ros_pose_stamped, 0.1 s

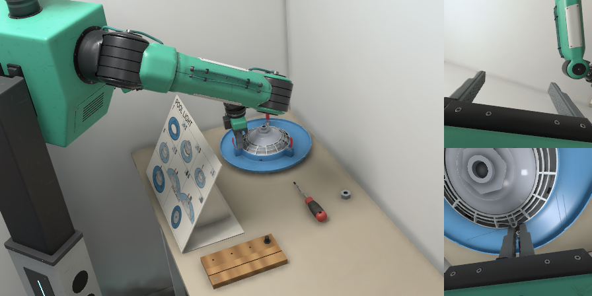R 556 -251 48, 0 -1 -100, -77 -63 1, 8. L 412 -59 407, 57 -78 27, 14 -23 -96, 110. Base. Camera -864 -1083 1202, 69 44 -58, 47 -88 -10
right_pose: {position: {x: 0.5559, y: -0.2512, z: 0.0479}, orientation: {x: 0.904, y: -0.427, z: 0.002, w: 0.005}}
right_gripper: {position: 0.0077}
left_pose: {position: {x: 0.4124, y: -0.0593, z: 0.4067}, orientation: {x: -0.195, y: 0.574, z: -0.758, w: 0.240}}
left_gripper: {position: 0.1100}
base: {forward: 0.0000, left: 0.0000, turn_left: 0.000}

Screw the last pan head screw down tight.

right_pose: {position: {x: 0.5552, y: -0.2515, z: 0.0477}, orientation: {x: 0.831, y: -0.556, z: 0.000, w: 0.005}}
right_gripper: {position: 0.0072}
left_pose: {position: {x: 0.4123, y: -0.0592, z: 0.4068}, orientation: {x: -0.195, y: 0.574, z: -0.758, w: 0.240}}
